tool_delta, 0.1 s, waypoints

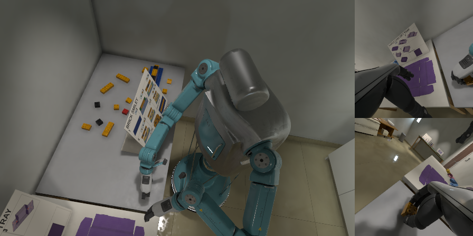R -23 1189 333, 0 100 -1, -10 0 -100, 27, tips 15 23 124, 22 64 126, 4 66 125. L 41 989 194, 0 100 0, 93 0 37, 96, tips 15 12 123, 21 -106 124, 4 -106 125. Base. Camera 1232, 9 83 55, 99 -11 0

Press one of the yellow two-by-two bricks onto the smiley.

R499500483501500501486t502518495i499487496m500496499 L500500500500500500500 B500500500
